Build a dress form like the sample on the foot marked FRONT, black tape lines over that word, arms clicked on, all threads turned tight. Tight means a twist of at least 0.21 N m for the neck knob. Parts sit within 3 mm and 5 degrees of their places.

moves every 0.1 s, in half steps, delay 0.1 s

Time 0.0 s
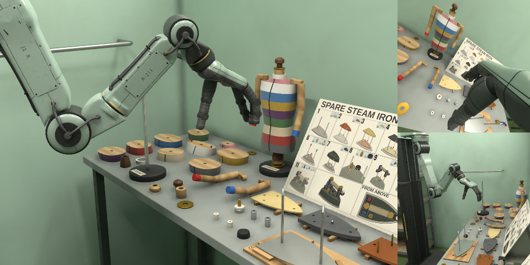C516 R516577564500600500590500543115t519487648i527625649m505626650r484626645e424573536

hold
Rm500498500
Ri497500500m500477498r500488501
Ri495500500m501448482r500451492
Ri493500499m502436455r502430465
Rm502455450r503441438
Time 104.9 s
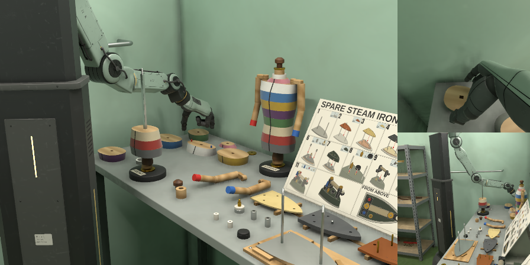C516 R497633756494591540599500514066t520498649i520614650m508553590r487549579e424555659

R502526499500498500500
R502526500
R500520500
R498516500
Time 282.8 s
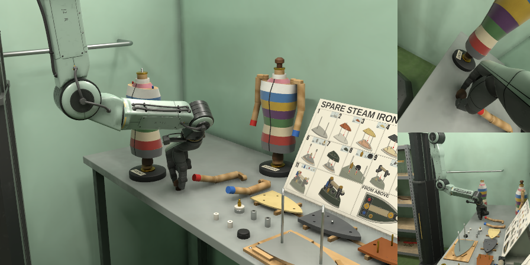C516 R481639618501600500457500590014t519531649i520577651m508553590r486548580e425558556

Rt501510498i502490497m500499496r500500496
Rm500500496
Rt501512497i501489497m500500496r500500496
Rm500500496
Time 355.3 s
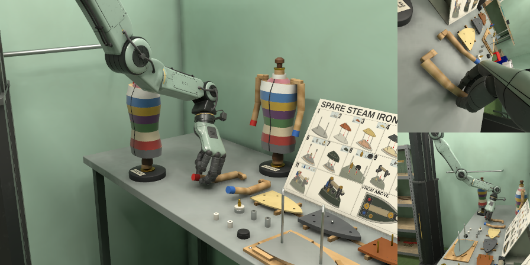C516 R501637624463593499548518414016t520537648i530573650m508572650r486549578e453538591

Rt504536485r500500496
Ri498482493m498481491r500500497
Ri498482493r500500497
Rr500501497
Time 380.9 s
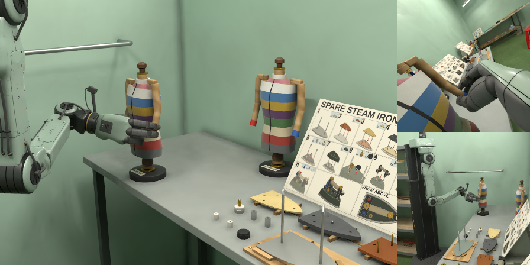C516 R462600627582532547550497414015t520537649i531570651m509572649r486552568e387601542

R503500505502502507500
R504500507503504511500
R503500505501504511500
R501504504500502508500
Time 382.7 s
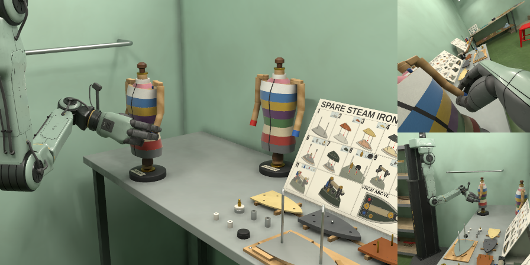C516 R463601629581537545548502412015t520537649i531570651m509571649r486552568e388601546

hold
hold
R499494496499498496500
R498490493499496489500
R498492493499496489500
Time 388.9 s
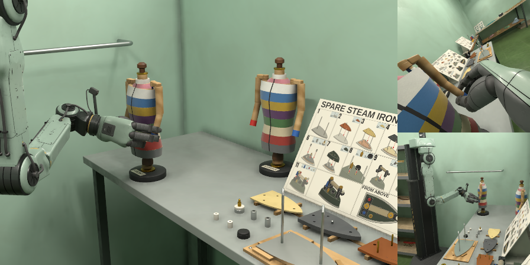C516 R463602628579533552555501416015t521537649i531570651m507571649r486552568e387601540

hold
hold
Rt503538484m500486494
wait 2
R499496498498502500500
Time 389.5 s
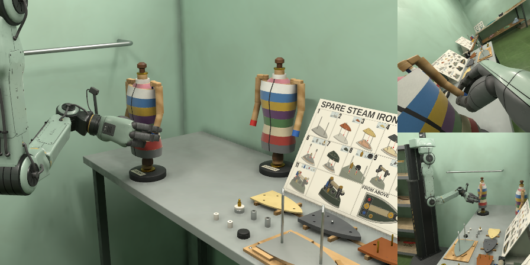C516 R463602628579533552555501416015t521537649i531570651m508571649r486552568e387601540

R497488497496504499500
R495486497495506497500
R497492497495506495500
R498498500
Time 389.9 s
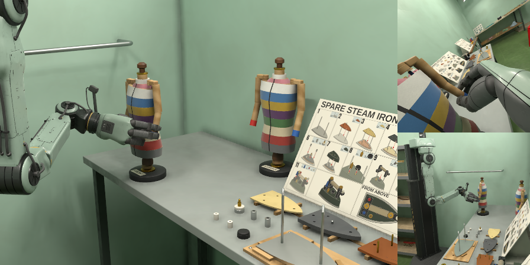C516 R463600627582533548551497414015t519537649i531570651m508572650r486552568e387601542

R500500500499502498500
R500500500
hold
hold
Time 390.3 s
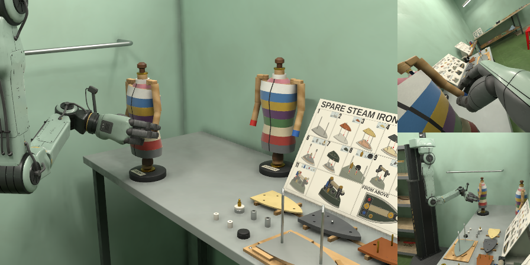C516 R463600627582532547551496414015t519537649i531570651m508572650r486552568e387601542

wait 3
R501500502503498505500
R503500505506496508500
R503504503504498507500
R502506500503498505500
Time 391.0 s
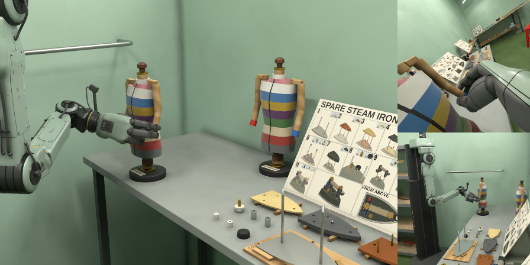C516 R463600628580534549552501415015t519537649i531569650m508572650r486552568e387601542

hold
R500500500501500502500
hold
hold
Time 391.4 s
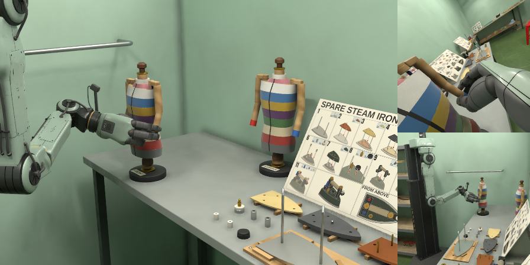C516 R463601628579535550552503415015t519537649i531569650m508572650r486552568e387601542

hold
R500504500t505538484m498484492
R500506500
R500506500
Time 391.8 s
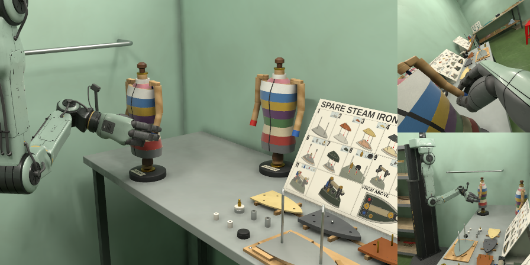C516 R463602628579535550552503415015t519537649i531570651m507572650r486552568e387601542

R500506500
R500508500
R500506500
R498504500
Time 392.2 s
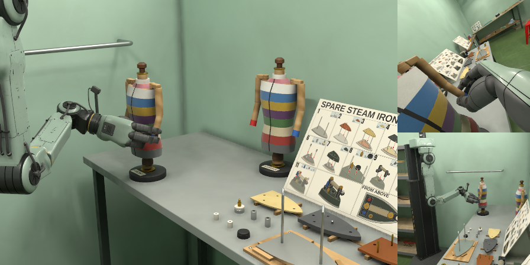C516 R463603628579535550552503415015t519537649i531570651m507572650r486552568e387601542

hold
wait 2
R500504500
R500508500
R500512498
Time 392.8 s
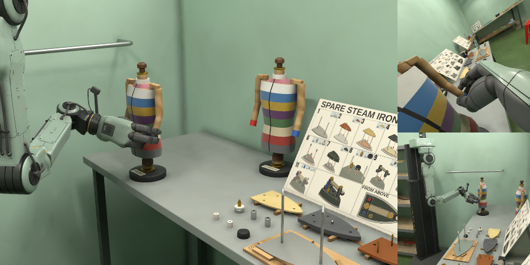C516 R463603628579535550552503415015t519537649i531570651m507572650r486552568e387601542

R500514498
R500516498
R500518498
R502520499
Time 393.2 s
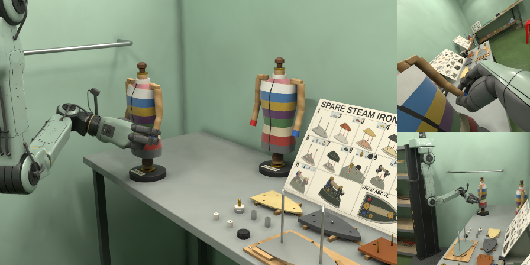C516 R463604628579534550552503415015t521537649i531570651m507571649r486552568e387601542

R503522497
R501520496
hold
hold
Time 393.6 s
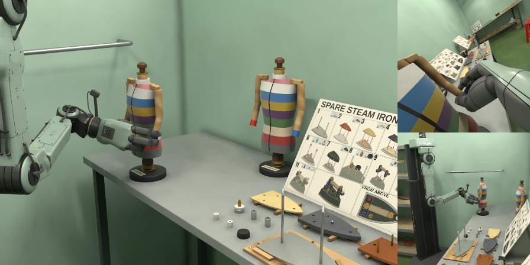C516 R463605628580534550552503415015t524536649i531569650m507571649r486552568e387601541

hold
hold
R505518497
R507518498495502503500
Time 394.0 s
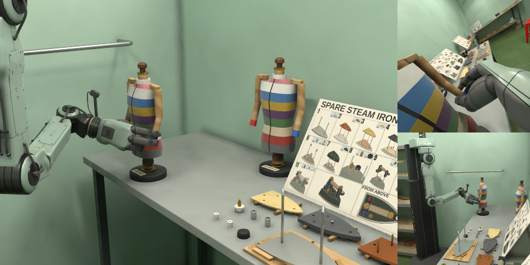C516 R463605628580534550552503415015t524536649i531569650m507571649r486552568e387601541

R507512498
R507506498t499530489i497485494m500488495
R505506497t500510497i499495498m500496498
Rt501500500i500501500m500501500
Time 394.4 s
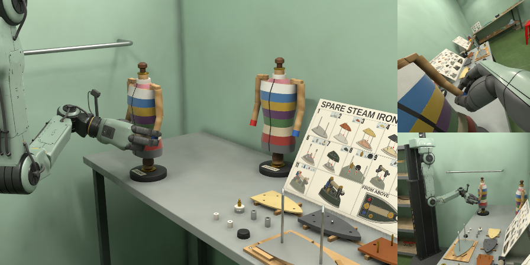C516 R463605628580535549552502415015t524536649i531569650m507571649r486552568e387601542

Rt500499500
Ri500501500m500501500
Rt499500500i500501500
Rt499499500i500503500m500503500
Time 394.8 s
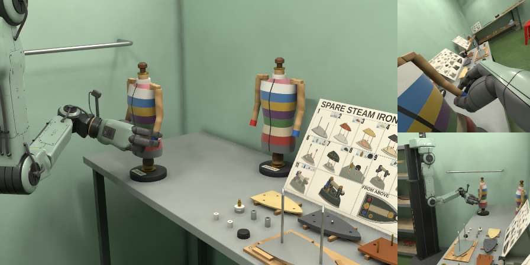C516 R463606628579536549552502414020t525533649i531571651m507573649r486552568e387601542

R500500500t498496499i500508500m500508500r500498503
Rt496497499m501508500r500497507
Rt496499499m501504500r500497508
Rt497502500i499502500m501500501r500499507
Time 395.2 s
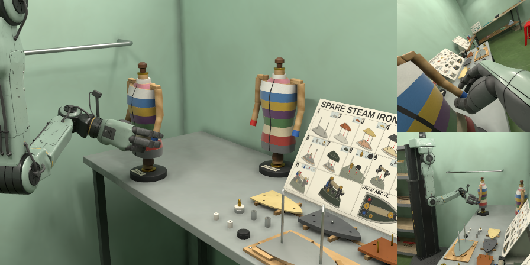C516 R464606628580536549552502414031t521530649i531579650m508580649r487549574e387601542

Rt499503500r500499505
hold
Rr500500502
Rt499501500
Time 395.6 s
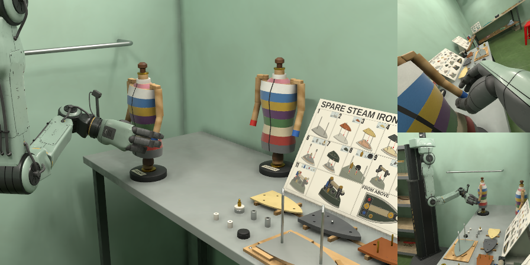C516 R463606628580536549552502414028t520532649i530580650m508579650r486548579e387601542

R497498497t499499500i500502500m500502500
R479486486502500499500t499495500i500505500m500505500
R459474475t500492500i500508500m500508500
R446466468t500491500i500509500m500509500
R439462462502498500500
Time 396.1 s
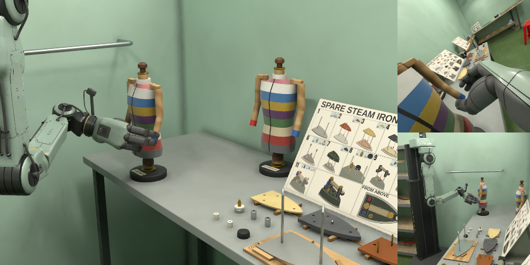C516 R457602624580535549552503414040t519527649i530586650m508586650r486549580e387601537

R441464463
R449468467
R457474473
R468478480
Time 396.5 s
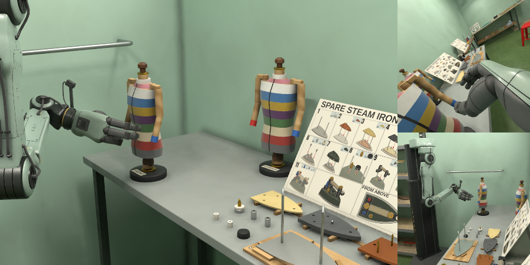C516 R445594616579535550552504415049t519522649i530591651m508590650r486549580e389600531

R483488487
hold
hold
hold
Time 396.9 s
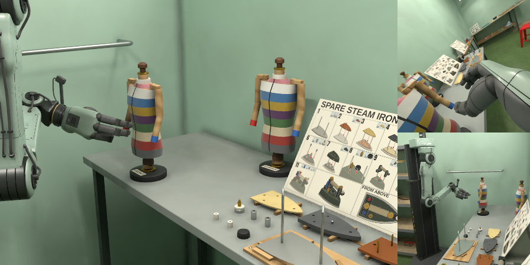C516 R441592614579535550552503415049t519522649i530591651m508590650r486549580e389600530

hold
hold
hold
hold
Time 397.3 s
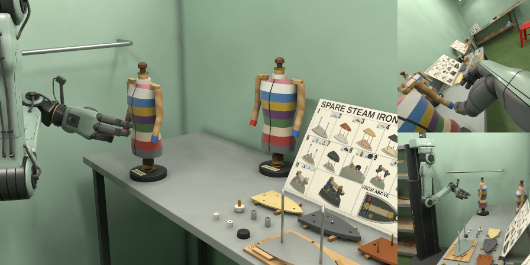C516 R441592614579535550552503415049t519522649i530591651m508590650r486549580e389600530

hold
hold
hold
hold
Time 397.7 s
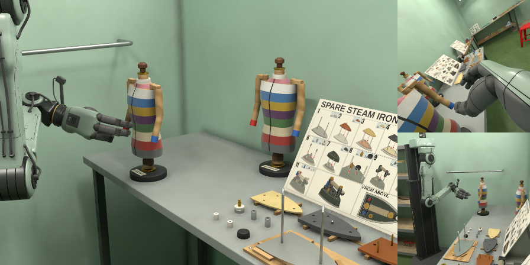C516 R441592614579535550552503415049t519522649i530591651m508590650r486549580e389600530

done
